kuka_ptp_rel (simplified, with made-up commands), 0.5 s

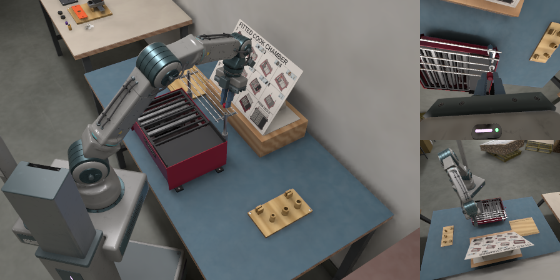R joints 60 36 29 81 -18 81 3, 440 -357 298, -21 13 -97, -54 -84 1, 14. Torso joints 542. Base. Camera -606 -519 1252, 66 14 -74, 20 -98 0

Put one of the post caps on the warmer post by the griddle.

PTP_REL {A1 0.52, A2 0.23, A3 -0.27, A4 0.47, A5 0.03, A6 -0.83, A7 -0.43}
GRIP(0.0)
